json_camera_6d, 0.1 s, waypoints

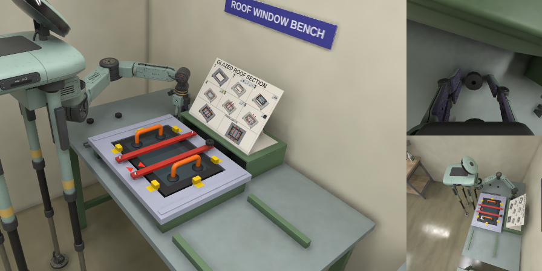R -122 -89 1872, -9 84 53, -58 39 -72, 55. Base. Camera 953, 8 -84 -53
{"arm": {"position": [-0.122, -0.089, 1.872], "rotation": [0.812, 0.369, -0.453, -0.578, 0.393, -0.715], "gripper": 0.055}, "base": [0.000, 0.000, 0.000]}

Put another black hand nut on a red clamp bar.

{"arm": {"position": [-0.122, -0.090, 1.872], "rotation": [0.806, 0.373, -0.459, -0.585, 0.390, -0.711], "gripper": 0.055}, "base": [0.000, 0.000, 0.000]}
